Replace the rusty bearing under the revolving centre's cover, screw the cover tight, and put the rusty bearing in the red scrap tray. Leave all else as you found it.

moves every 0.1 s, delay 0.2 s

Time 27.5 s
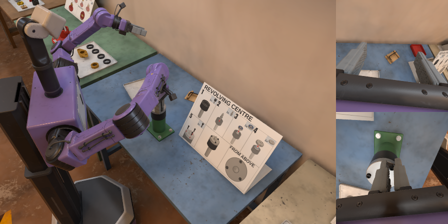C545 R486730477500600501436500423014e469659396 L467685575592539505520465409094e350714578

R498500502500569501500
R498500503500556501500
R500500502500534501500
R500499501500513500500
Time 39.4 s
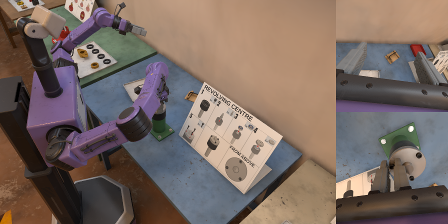C545 R486730477500600500463500593014e471663396 L467685575592539505520465409094e350714578

R502500498500569500500e498496499
R501500498500569500500
R500500498500569499500
R499500498500569500500
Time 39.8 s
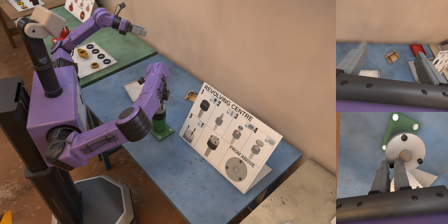C545 R486730477499600500541500591014e471662396 L467685575592539505520465409094e350714578

R498500499500569500500
R498500499500569500500
R498500500500569500500
R498500500500569500500
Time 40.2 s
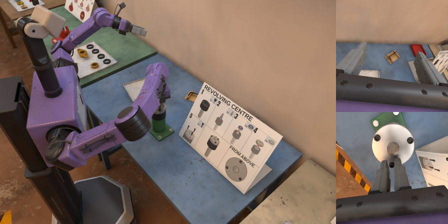C545 R486730477500600500595500531014e471661395 L467685575592539505520465409094e350714578

R498500501500569500500
R498500501500569500500
R499500501500569500500
R501499501500569500500e497496503
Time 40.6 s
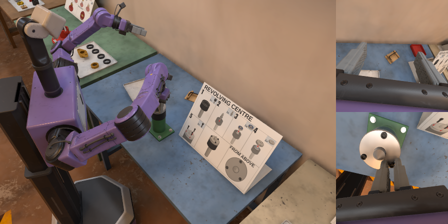C545 R485730477500600500587500450014e470661395 L467685575592539505520465409094e350714578

R502499501500569500500
R504499501500569500500
R503500500500569500500
R503500499500569500500
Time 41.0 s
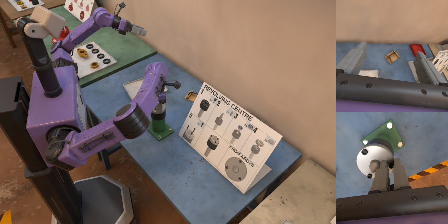C545 R486730477500600500522500402014e470660396 L467685575592539505520465409094e350714578

R501500498500569500500
R500500498500569500500
R499500498500569500500
R498500499500569500500e496494501
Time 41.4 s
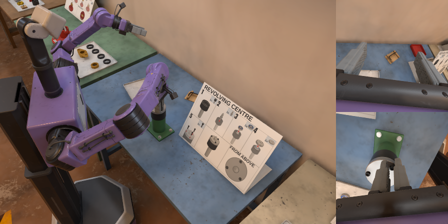C545 R486730477500600500442500418014e469659396 L467685575592539505520465409094e350714578

R498500501500569501500
R498500503500565501500
R499500503500546501500
hold
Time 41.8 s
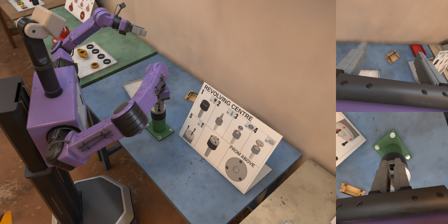C545 R486730477500600500401500487014e468658396 L467685575592539505520465409094e350714578

hold
hold
R500500499500500500500
hold
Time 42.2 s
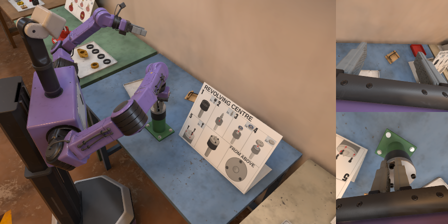C545 R486730477500600500402499518014e468657397 L467685575592539505520465409094e350714578

hold
R500500500500500500486
hold
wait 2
R500500500500496499500
